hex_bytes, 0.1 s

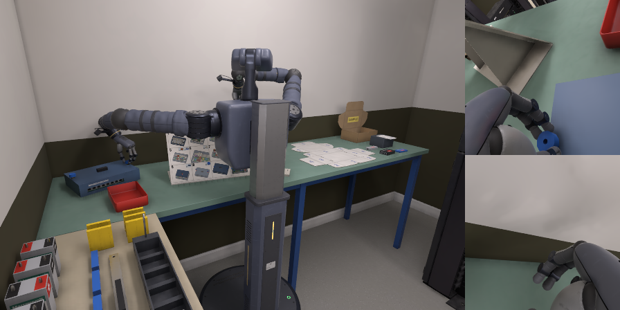R 22 218 1580, 0 100 0, 8 0 100, 30, tips 15 24 124, 24 69 125, 6 69 125, -10 40 66, -21 39 60. L -549 465 1331, 0 100 0, -99 0 17, 17, tips 19 -30 124, 24 -62 125, 6 -63 125, -10 -42 57, -22 -42 51. Base. Camera 547, 0 31 95, 100 -1 0

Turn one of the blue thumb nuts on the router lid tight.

800800800800800800B0D8008008008008008008008008008008008008008008008058027FF7F4802688CC27FF80F8028017E58018007E4802800800800800800800800800800
